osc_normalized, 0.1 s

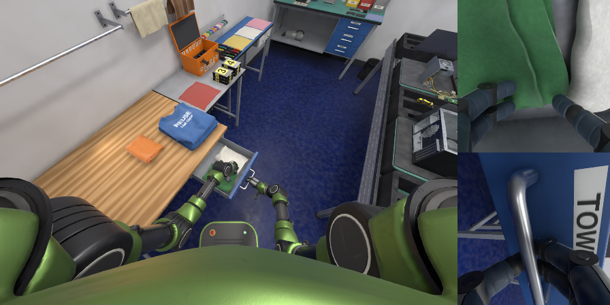R 444 -126 723, 63 71 -31, 21 23 95, 0, tips 0 -5 141, 12 -5 142, -12 -3 143. L 463 -21 733, -2 -5 -100, 74 -67 2, 37, tips 0 28 146, 12 -26 147, -12 -26 147. Base. Head 0 60. Camera 100 0 1681, 50 0 -87, 0 -100 0

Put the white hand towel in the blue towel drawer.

[0.000, 0.000, 0.000, 0.000, 0.000, 0.000, 1.00, 0.000, 0.000, 0.000, 0.000, 0.000, 0.000, 0.000, 0.000, 0.000, 0.005, 0.000, 0.076, 0.000, 0.000, 0.000, 0.32, 0.000, 0.000, 0.000, 0.000, -0.009, 0.001, 0.000, -0.012, 0.000, 0.000, 0.000, 0.000, 0.000, 0.000]
